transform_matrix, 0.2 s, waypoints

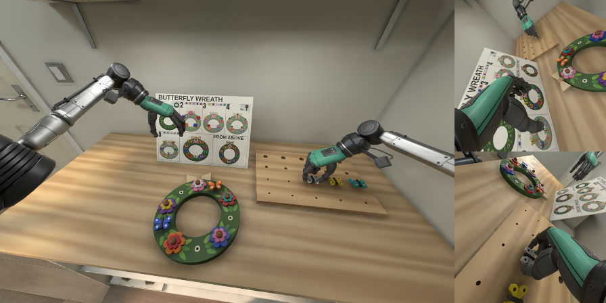R 533 -291 48, -2 -1 -100, 7 100 -1, 24, tips 15 20 125, 15 74 126, 6 43 74, -10 40 66, -21 39 59. L 620 251 178, 0 0 -100, -14 99 0, 78, tips 15 0 124, 21 -93 125, 4 -93 125, -12 -93 122, -27 -91 108. Base. Head 3 32. Camera 148 4 481, 78 4 -63, 5 -100 -1
right matrix: -0.997 0.073 -0.017 0.533 0.073 0.997 -0.006 -0.291 0.017 -0.007 -1.000 0.048; gripper: 0.024; thumb: 0.015 0.020 0.125; index: 0.015 0.074 0.126; middle: 0.006 0.043 0.074; ring: -0.010 0.040 0.066; little: -0.021 0.039 0.059
left matrix: -0.990 -0.143 0.004 0.620 -0.143 0.990 0.000 0.251 -0.004 0.000 -1.000 0.178; gripper: 0.078; thumb: 0.015 0.000 0.124; index: 0.021 -0.093 0.125; middle: 0.004 -0.093 0.125; ring: -0.012 -0.093 0.122; little: -0.027 -0.091 0.108
base: 0.000 0.000 0.000
head: 0.050 0.550

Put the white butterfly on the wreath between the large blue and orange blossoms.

right matrix: -0.997 0.072 -0.016 0.533 0.072 0.997 -0.003 -0.291 0.016 -0.005 -1.000 0.045; gripper: 0.017; thumb: 0.015 0.024 0.125; index: 0.015 0.068 0.126
left matrix: -0.990 -0.143 0.005 0.620 -0.143 0.990 0.000 0.251 -0.005 0.000 -1.000 0.178; little: -0.027 -0.095 0.107
